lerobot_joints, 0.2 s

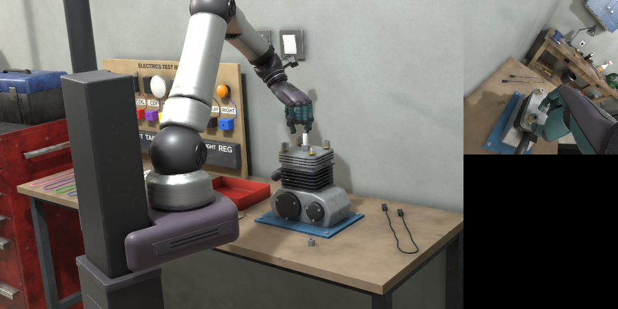R joints -33 38 4 76 -36 85 125, 534 205 1039, 1 0 -100, 19 -98 0, 16, tips 15 25 124, 15 68 125, 7 43 74, -10 41 66, -22 39 59. Torso joints 695. Base. Camera -523 -1169 1451, 50 82 -26, 84 -54 -7
{"j1.pos": -33.1, "j2.pos": 37.8, "j3.pos": 4.0, "j4.pos": 76.0, "j5.pos": -35.6, "j6.pos": 85.4, "j7.pos": 124.9, "grip.pos": 16, "thumb_x.pos": 15.2, "thumb_y.pos": 25.1, "thumb_z.pos": 124.5, "index_x.pos": 15.1, "index_y.pos": 68.5, "index_z.pos": 125.2, "middle_x.pos": 6.7, "middle_y.pos": 42.9, "middle_z.pos": 73.7, "ring_x.pos": -9.5, "ring_y.pos": 40.6, "ring_z.pos": 66.4, "little_x.pos": -21.5, "little_y.pos": 39.3, "little_z.pos": 59.3, "t1.pos": 695.4, "forward.pos": 0.0, "left.pos": 0.0, "turn_left.pos": 0.0}

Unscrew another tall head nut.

{"j1.pos": -31.6, "j2.pos": 47.3, "j3.pos": 1.5, "j4.pos": 61.6, "j5.pos": -22.2, "j6.pos": 101.4, "j7.pos": 145.5, "grip.pos": 16, "thumb_x.pos": 15.1, "thumb_y.pos": 25.2, "thumb_z.pos": 124.5, "index_x.pos": 15.5, "index_y.pos": 68.6, "index_z.pos": 125.1, "middle_x.pos": 6.7, "middle_y.pos": 43.0, "middle_z.pos": 73.9, "ring_x.pos": -9.5, "ring_y.pos": 40.7, "ring_z.pos": 66.5, "little_x.pos": -21.4, "little_y.pos": 39.4, "little_z.pos": 59.0, "t1.pos": 696.2, "forward.pos": -0.1, "left.pos": 0.1, "turn_left.pos": 0.0}
